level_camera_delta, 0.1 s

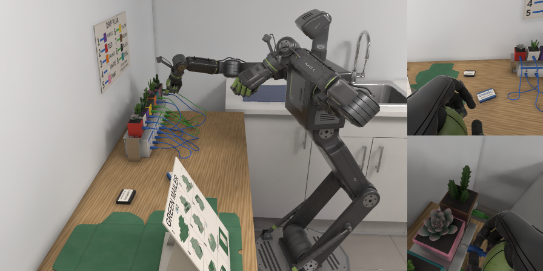R -200 637 1907, -39 91 -17, 6 21 98, 1, tips 18 34 106, 18 57 108, 6 45 63, -10 43 56, -22 42 51. L 137 429 1295, -17 91 39, 92 0 40, 9, tips 17 -30 106, 18 -64 107, 7 -44 74, -10 -40 66, -22 -39 59. Base. Camera 764, 0 41 91, 100 1 0

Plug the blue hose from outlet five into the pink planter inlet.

R492499500500502500499t501505498i501495497m500500500r500500500l501499501 L501500500500500500499t500500500i500500500m500500500r500500500l500500499 B500500500
